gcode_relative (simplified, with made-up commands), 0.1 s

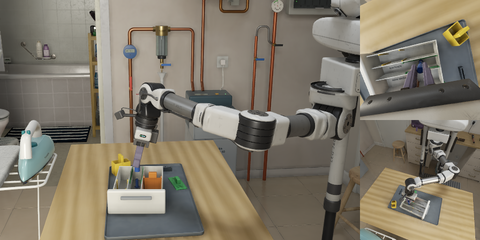R 820 -77 93, 23 -3 -97, -10 -99 0, 16. Camera 850 1208 604, -12 -95 -28, -99 12 1

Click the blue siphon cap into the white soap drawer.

G91 G1 X0.8 Y0.3 Z0.0 A0.0 B0.0 C0.0 S8.1
